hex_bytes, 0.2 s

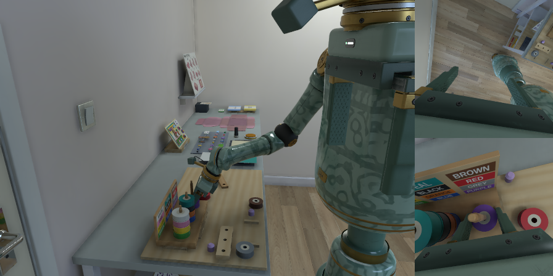R -71 559 947, -53 85 8, 14 0 99, 52. L 152 111 274, 0 100 0, 1 0 100, 110. Base. Camera 611, -1 31 95, 100 3 0

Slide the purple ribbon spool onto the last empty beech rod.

8037FF7FC8008008006D9800800800800800800000800800800
